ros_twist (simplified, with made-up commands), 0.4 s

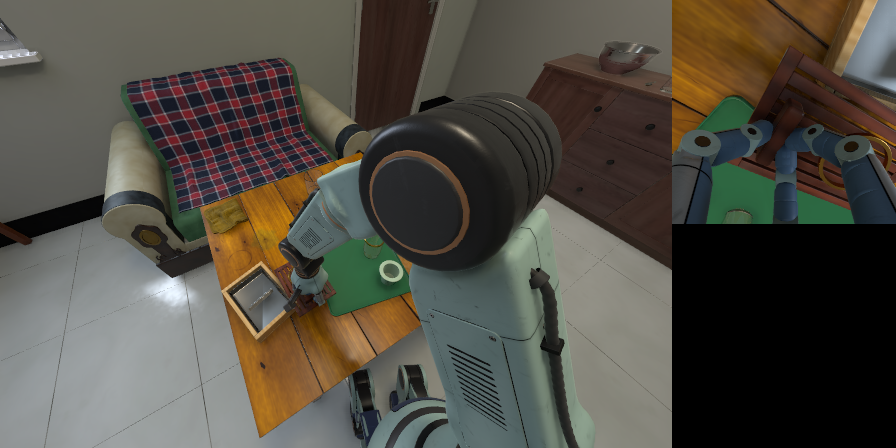R 316 249 789, 0 -1 -100, 88 48 0, 7, tips 0 -18 146, 6 6 143, -6 6 144. Base. Camera 53 203 1431, 62 -5 -78, -9 -100 0

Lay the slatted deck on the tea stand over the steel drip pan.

twist: {linear: {x: -0.014, y: 0.216, z: 0.003}, angular: {x: 0.01, y: 0.00, z: 0.37}}
gripper: {position: 0.005}
thumb: {thumb_x: 0.000, thumb_y: -0.005, thumb_z: 0.005}
index: {index_x: -0.027, index_y: 0.012, index_z: -0.015}
middle: {middle_x: 0.025, middle_y: 0.012, middle_z: -0.013}
cmd_vel: {linear: {x: 0.000, y: 0.000}, angular: {z: 0.000}}
